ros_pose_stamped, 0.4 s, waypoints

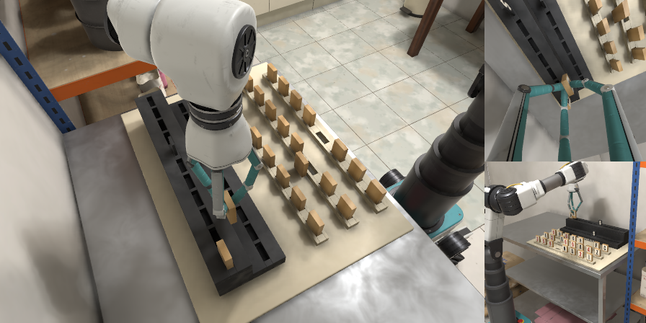R 679 -35 992, 5 2 -100, -50 87 -1, 6, tips 0 -7 198, 14 8 199, -5 0 198. Base. Camera 749 209 1457, -23 -53 -81, -89 46 -5
pose: {position: {x: 0.6788, y: -0.0355, z: 0.9918}, orientation: {x: -0.259, y: 0.966, z: 0.001, w: 0.027}}
gripper: {position: 0.0059}
thumb: {thumb_x: 0.0000, thumb_y: -0.0073, thumb_z: 0.1977}
index: {index_x: 0.0141, index_y: 0.0080, index_z: 0.1992}
middle: {middle_x: -0.0046, middle_y: 0.0001, middle_z: 0.1978}
base: {forward: 0.0000, left: 0.0000, turn_left: 0.000}

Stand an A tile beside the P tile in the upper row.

pose: {position: {x: 0.7155, y: -0.0212, z: 0.9746}, orientation: {x: -0.259, y: 0.965, z: 0.000, w: 0.034}}
gripper: {position: 0.0000}
thumb: {thumb_x: 0.0000, thumb_y: 0.0021, thumb_z: 0.1944}
index: {index_x: -0.0031, index_y: -0.0031, index_z: 0.1922}
middle: {middle_x: 0.0104, middle_y: -0.0049, middle_z: 0.1918}
